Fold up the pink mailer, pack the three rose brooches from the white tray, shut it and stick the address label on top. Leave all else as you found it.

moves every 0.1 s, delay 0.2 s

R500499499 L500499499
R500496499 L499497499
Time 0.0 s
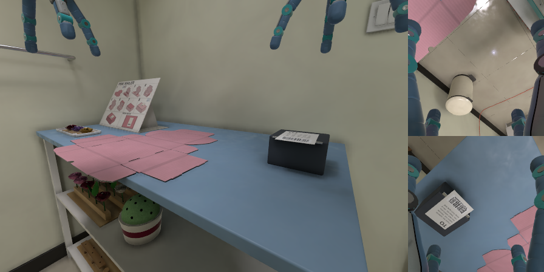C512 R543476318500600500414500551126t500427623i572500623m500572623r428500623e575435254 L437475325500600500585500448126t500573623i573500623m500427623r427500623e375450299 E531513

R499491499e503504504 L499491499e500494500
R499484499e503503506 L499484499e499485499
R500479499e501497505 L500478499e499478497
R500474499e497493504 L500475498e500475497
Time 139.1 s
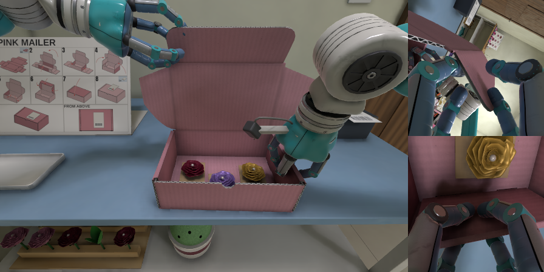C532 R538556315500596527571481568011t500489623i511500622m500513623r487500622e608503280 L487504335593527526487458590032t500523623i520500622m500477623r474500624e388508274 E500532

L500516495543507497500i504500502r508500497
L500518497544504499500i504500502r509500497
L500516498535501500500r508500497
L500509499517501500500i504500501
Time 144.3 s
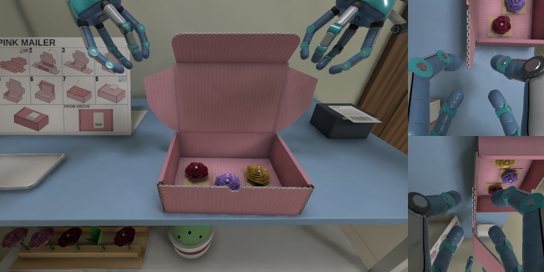C532 R554510340453588499437466430045t500471623i529500623m500529623r471500623e618479281 L465510340547588500563467429045t500529623i529500623m500471623r471500623e403498288 E500532

hold
hold
hold
Re497511500
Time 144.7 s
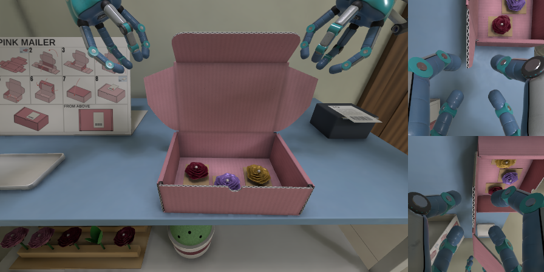C532 R554510340453588499437466430045t500471623i529500623m500529623r471500623e618479281 L465510340547588500563467429045t500529623i529500623m500471623r471500623e403498288 E500532

Re493519502
Re490525502
R499499499e487526503
Re485526503
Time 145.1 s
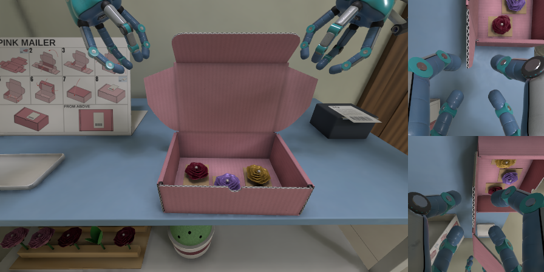C532 R554510340453588499437466430045t500471623i529500623m500529623r471500623e617483282 L465510340547588500563467429045t500529623i529500623m500471623r471500623e403498288 E500532

Re484524503
Re483522503
Re484519502
hold
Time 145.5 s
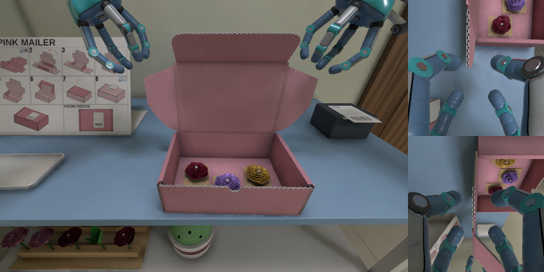C532 R554510340453588500437466430045t500471623i529500623m500529623r471500623e611493283 L465510340547588500563467429045t500529623i529500623m500471623r471500623e403498288 E500532

hold
hold
hold
R501507501496500500500 L508505503496501500500
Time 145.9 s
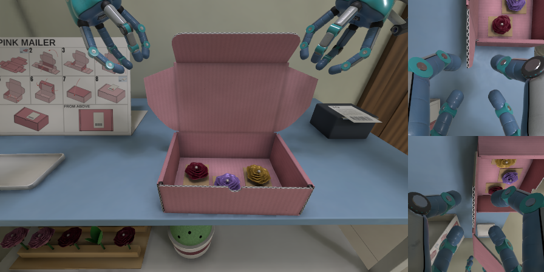C532 R554511340453588500437466430045t500471623i529500623m500529623r471500623e606498283 L465510340547588500563467429045t500529623i529500623m500471623r471500623e403498288 E500532

R501515503493501500500e501496502 L515512507494502500500e513492508
R497521502494502500500e503496500 L519519507494502500500e514495507
R492521500497502500500t500505500i496500500m500496500r504500500e503500498 L517523504496501500500t500496500i496500500m500504500r504500500
R491518497m500495500r505500500e500504498 L514520499t500495500i495500500m500505500r505500500
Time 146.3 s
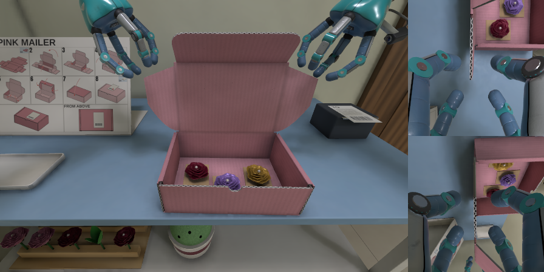C532 R554515341453588494436462433045t500471623i529500623m500529623r471500623e606497284 L469513342547588494561463430045t500529623i529500623m500471623r471500623e406497290 E500532

R493513498499502500500t500505500i496500500m500495500r505500500e499505498 L509515498499498501500t500495500i495500500m500505500r505500500
R496506499493514499500t500503500i496500500m500496500r504500500 L505507498493486502500t500498499i497500499m500503499r503500499
R498501498485528499500t500505498i493500498m500493498r507500498 L502502498485472502500t500493497i489500496m500511496r511500496
R499498493481538501500t500501500i498500500m500498500r501500500 L501498494481462500500t500497499i495500498m500505498r505500498
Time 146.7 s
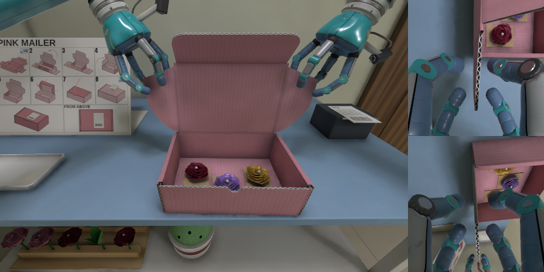C532 R550523341453588493433460437035t500476623i526500623m500525623r476500623e607499283 L474522342546588491563460434036t500524623i525500623m500475623r475500623e411499290 E500532

R498498488481541504500 L501497488481458497500t500491497i488500495m500513495r512500495e492520488
R497497486484536506500i501500501 L503497486485463494500t500488495i483500492m500518492r517500492e491525485
R494498486488528508500 L505498486488471493500t500491496i488500495m500513494r512500495
R492498488490524509500m500501500 L507499488489477492500t500494498i496500499m500509497r504500499
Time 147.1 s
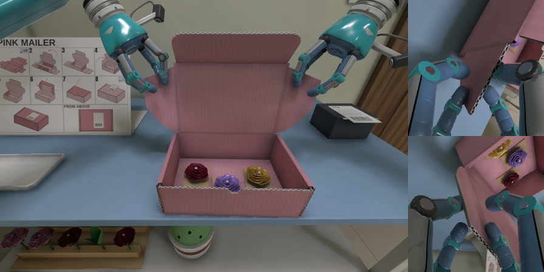C532 R549523338448585497415447492031t500478623i522500623m500522623r478500623e608502280 L475522339552585495584447488024t500519621i515500619m500482621r485500619e410504288 E500532

R491498490490522509500 L509498489490479491500t500498500i504500503m500503499r497500503
R489498491491519509500 L511498490491481491500t500500501i506500504m500500501r494500504
R488499492493516509500t500506499i496500500m500497500r504500500 L511498492492483491500t500498500i503500503m500502500r497500503
R488499495495513510500i495500500m500496500r505500500 L512499494494487491500t500492497i493500498m500511496r507500497
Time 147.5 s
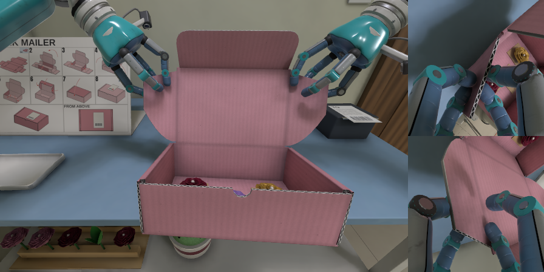C532 R546522333437578504426439529033t500476624i523500623m500522623r477500623e612509274 L478521335563578502575439525016t500516621i509500618m500486619r491500618e407512282 E500532

R487499497496511509500t500507499 L513499495495489491500t500486493i484500490m500521489r517500490
R486499499488516507500t500506498i494500498m500495498r506500498 L514499497488484494500i484500490
R486499499481520505500t500514494i485500492m500487493r515500492 L515498498481480495500t500489494i486500492m500519490r514500492e516508498
R489500499485514503500t500520490i477500486m500479488r523500486 L513497499486486496500t500489495i488500494m500517492r512500493
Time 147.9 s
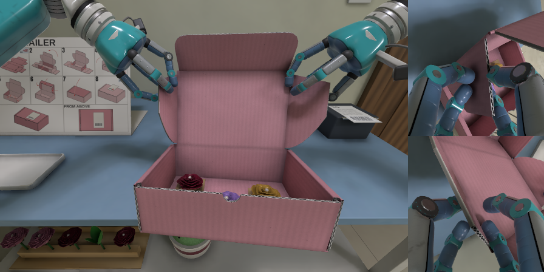C532 R542522332430570511442434548025t500478624i519500623m500517622r482500623e612515269 L482522333570571508560435546017t500515621i511500620m500485621r489500620e408519277 E500532

R491500499494506502500t500520490i479500487m500480488r520500488 Lt500489494i489500494m500515493r511500493
Ri484500491r516500490 L508496497499499496500i490500495m500514494r511500494
L508497497t500489494i491500496m500513495r510500494
hold
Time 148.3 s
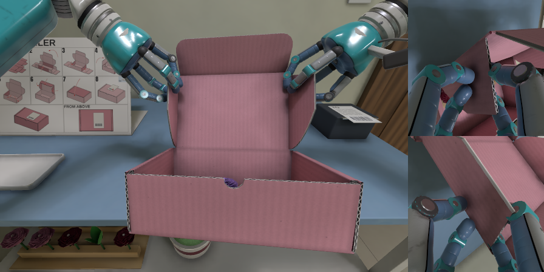C532 R540522332431572511452444568021t500479623i510500618m500513620r490500619e610515270 L484522333569572509551444565020t500518623i512500619m500484620r488500621e411520277 E500532

Lt500488494i489500495m500515494r512500493
R493498500501500504500 L508496498501501495500t500487493i488500494m500516493r513500492
R492497501503500504500 L508495499502500495500t500486493m500517493r514500492
R492496503505499504500 L508494500505500495500
R492497505507499504500 L507494500507500495500i487500494
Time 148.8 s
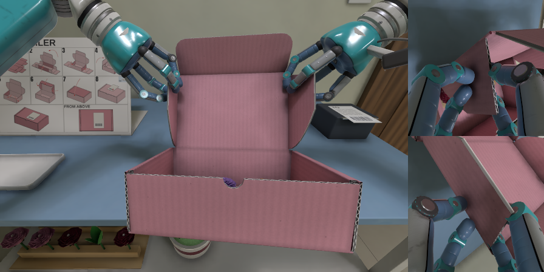C532 R540522332431572511452444567021t500479623i509500619m500513620r489500619e610515270 L484522333568572509551444565020t500518623i512500619m500484620r488500620e411520277 E500532

R491497507508498504500 L507494501508499495500
R491497508509498504500 L507494502509499495500
R491497510511498504500 L507494503511499495500
R491497510512498504500 L507495503512499495500
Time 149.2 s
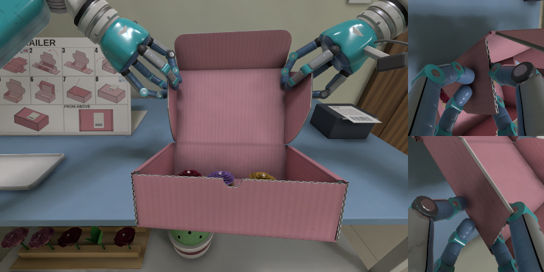C532 R540521335430570516450437560021t500479623i509500619m500513620r489500619e610515270 L483521335568571518550438560020t500518623i512500619m500484620r488500620e410520277 E500532

R491497510512497504500 L507495503512499495500
R491497510511497504500 L507495503511499496500
R491498509510497505500 L507496503511499496500
R491498508510497504500 L507497503511499496500
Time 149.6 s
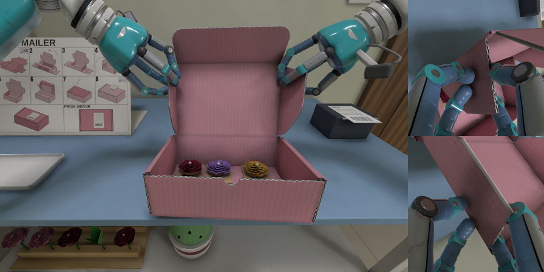C532 R539520340429566525449428547021t500479623i509500619m500513620r489500619e609516270 L482519338567568531548429551020t500518623i512500619m500484620r488500620e408522274 E500532

R491499507509497504500 L507498502509500495500
R491499506508498504500 L508498501508500495500
R492501504505498504500 L508499500506501496500t500487493i488500494m500516493r513500492
R492501502504498504500 L508500499504502496500
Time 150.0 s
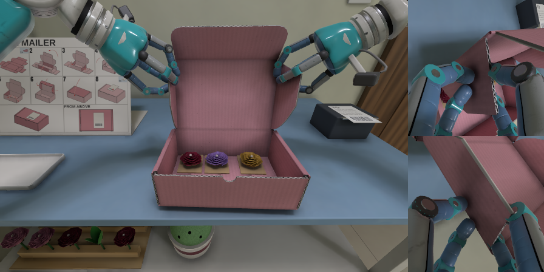C532 R539520344428562531448422535021t500479623i509500619m500513620r489500619e608517270 L482519340565563543547423543020t500518623i512500619m500484620r488500620e407524272 E500532

R492502500 L508501498
R492503499 L508502498
hold
hold
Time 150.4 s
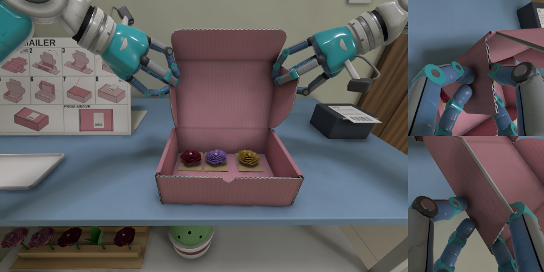C532 R539521346427560533448420531020t500479623i509500619m500513620r489500619e608518269 L482520341564561546547421539020t500518623i512500619m500484620r488500620e406525270 E500532

L508499497
hold
R493500498500498503500i486500491m500482490 L507499498500503496500t500489495i490500495m500513495r511500494
R498500497499493503500t500515493i492500495m500488494r510500495 L502499500500509496500t500496499i497500499m500505499r504500499
R503501495499486503500t500505498i505500501m500501500r497500501 L496499502499517497500t500501500i501500500m500499500r499500500e495495504
R506501496499479503500t500493500i518500504m500515503r483500504 L493500504499525496500t500502500i502500500m500498500r498500500
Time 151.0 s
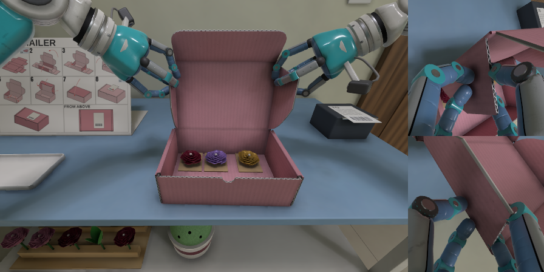C532 R539522346427560532448420530020t500479623i509500619m500513620r489500619e608518269 L482520341565561545548421538020t500518623i512500619m500484620r488500620e406526270 E500532

R508501497500474502500t500496500i515500504m500512503r485500504 L491501504499530496500t500500499i501500500m500500501r500500499
R509499498501473499500t500486501i520500503m500519502r481500503 L490500504499532498500t500500499i502500501m500499501r499500500
R510497498502474496500i512500501m500512501 L491499504499531502500t500506499i507500501m500492501r492500500
R510497498504478491500t500494500m500507500 L493498503500525506500t500514500i515500503m500481503r482500502
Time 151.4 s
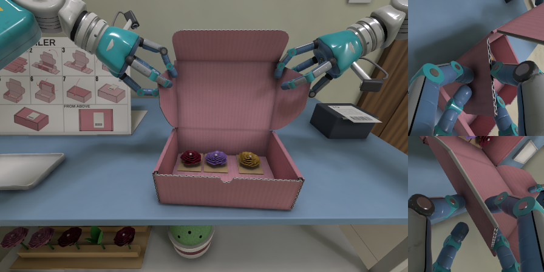C532 R541522344419559507442419512035t500476623i522500622m500523623r477500622e607514273 L479521342578560517557420520023t500520623i513500619m500484620r486500621e404520275 E500532

R509497498506483488500i503500500r497500500 L494498501502518510500t500514500i516500503m500481503r484500502
R507497497508490486500 L495497499503511513500t500508500m500490502
R505497497508495485500m500499500 L497497498504505513500t500501500i508500502m500498501r495500501
R503498498507499487500 L499498498503501511500i504500501
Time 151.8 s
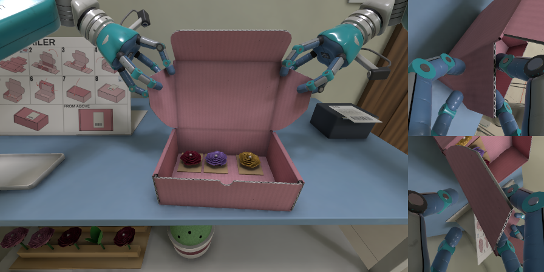C532 R546522342431572489429430486052t500468623i532500623m500533623r468500623e604504282 L476521343571570492570429497053t500534623i527500622m500467623r471500622e407507285 E500532

R501498499505500491500 L500498499503499509500e503496503
Lr499500500
R500498499501500499500 Li501500500
hold
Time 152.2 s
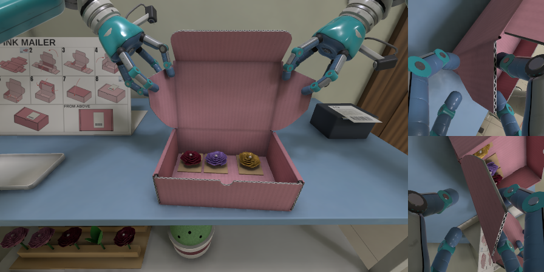C532 R547522342442581493421442480051t500468623i532500623m500532623r468500623e605502282 L475521342561579494578438494051t500532623i531500623m500468623r469500623e408504287 E500532

hold
R499499492502507500500t500503500i497500500m500497500r502500500 L501498497504501500500t500497500i498500500m500502500r502500500
R496499486504513501500t500503499i495500499m500494499r506500499 L501498494507500500500i494500499m500506499r505500499
R495498485503513501500t500502500i498500500m500497500r503500500 L503498491505497499500i497500500m500503500r503500500
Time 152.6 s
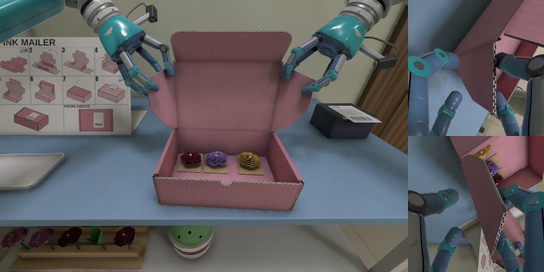C532 R546522342442581495421442481051t500468623i532500623m500532623r468500623e605502282 L475521342561579495578438493051t500532623i532500623m500468623r469500623e408504287 E500532

R494498488500512502500t500504500i496500500m500496500r504500500 L505498491500492498500t500496500i495500500m500505500r504500500
R493498492493517505500t500503501i497500501r503500501 L505499493493486496500t500497500i499500500m500501500r501500500
R493498493488522509500t500504500i496500500m500496500r504500500 L506499493488480494500t500495499i493500498m500507498r506500498
R492497493485525511500t500501500i498500500r502500500 L507499493485478492500t500498500i497500500m500503500r502500500
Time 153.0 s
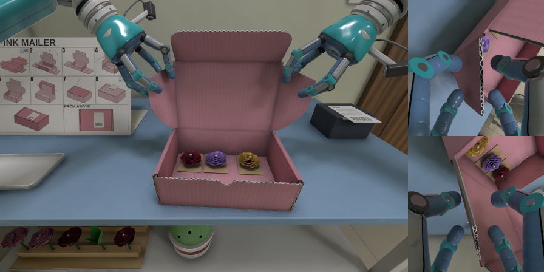C532 R544522337441580508420441497042t500472623i528500623m500527623r472500623e611507276 L477521340563578503578437497042t500528623i527500623m500473623r472500623e405508284 E500532

R491498493483527512500t500506498i491500497m500490497r509500497 L508498494483477491500t500498499i496500499m500505499r504500499
R490499495483525512500t500512495i483500493m500483493r517500493 L509499496483479492500t500494498i492500497m500509497r508500498
R490500497484522511500t500514495i482500492m500483492r518500492 L509501496485482494500t500493498i490500497m500511496r510500497
R490501498486517507500t500509497i490500496m500490496r511500496 L508501497488486496500t500493498i491500497m500511496r509500497e508509496
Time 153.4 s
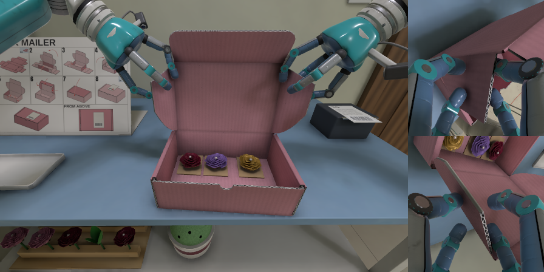C532 R541521335432572515437433539032t500475622i522500622m500521622r478500622e611513271 L480520338570571507564433536035t500524622i523500622m500476623r476500622e405513280 E500532

R491501498488512504500t500507497i494500498m500491496r509500496 L508502497490490498500t500493497i493500497m500511496r507500497
R492502499492507503500t500508497i492500497m500489495r512500495 L507502497493494500500t500491497i494500498m500511496r506500498
R493502499495503502500t500510495i490500494m500486492r514500493 L507503497496498501500i492500497m500511496r507500498
R493502498t500511495i487500493m500484491r517500492 L506503497498500501500t500490497i491500497m500513495r508500497
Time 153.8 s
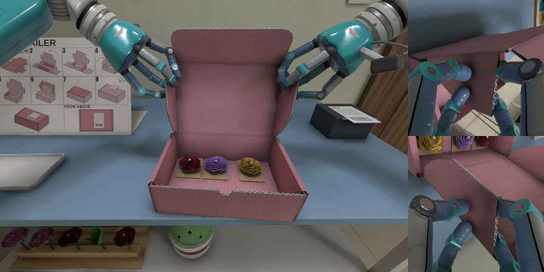C532 R538522335430569518455438564021t500481620i513500619m500515620r484500619e610516270 L482520337573568510551437558029t500523622i516500619m500481621r484500620e407517279 E500532

Lt500489496i490500496m500514494r509500496
R494502498498499502500i488500493 Lt500488495i488500495m500515493r510500495
Li487500494m500516492r511500494
Lt500487494i486500493m500517491r512500493
R493501497501499502500 L505501496501501500500t500486494i485500492m500519490r513500493
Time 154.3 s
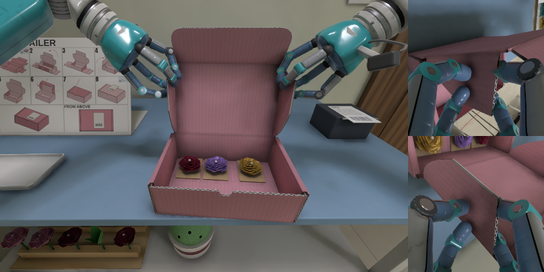C532 R538521335431570519456439566020t500482620i512500619m500515619r484500619e609516270 L482520337572569511550438561028t500522622i516500620m500481621r485500620e407517279 E500532

R493499498504499502500 L505500495505500499500i484500492r514500493
R492499501507499501500 L505500497508499499500t500485493i484500491m501520490r514500492
R492499503511499501500 L504501498511499499500
R492501502514498502500 L505503496514499498500m501517492
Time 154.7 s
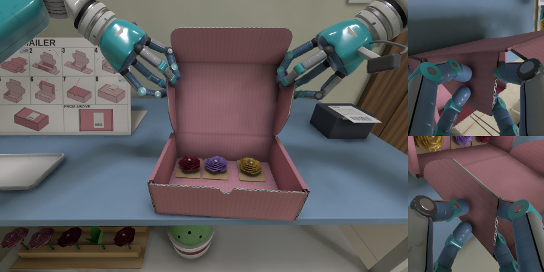C532 R538521335432570522456437564020t500482620i512500619m500514619r484500619e610516269 L482520337571568515549436559026t500521621i515500619m500483620r485500619e406518278 E500532

R493503498516498502500 L505505493516499498500
R493507491519499502500 L505509487519499499500
R492511484523500502500 L506513482523500499500e494529465
R493514478525499501500 L506517477525501499500i487501493m501516492
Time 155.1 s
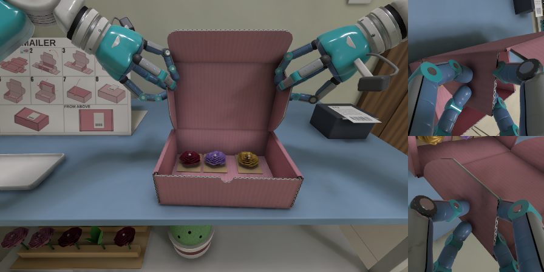C532 R537522336432564536455425549020t500482620i512500619m500514619r484500619e611520265 L482522336571563532547424546024t500521621i514500618m500483620r485500619e403522272 E500532

R493515478523498501500 L506518477523502499500i487500493m500517491
R493511486514498501500 L506513486515502500500
R493506495505498501500
hold
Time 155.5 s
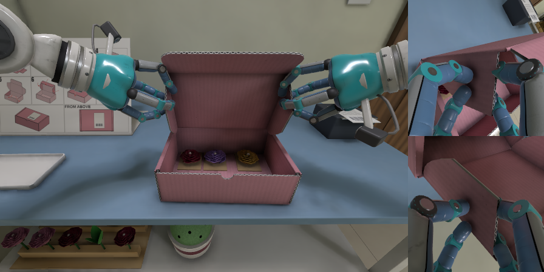C532 R537527328433549556455413522020t500482620i512500619m500514619r484500619e614529249 L481526328571548552545413519024t500521621i514500618m500483619r485500619e399534256 E500532

hold
hold
R493510491510497501500e495512479 L506512491510503500500
R493518483520497501500e494519458 L506521484520503500500
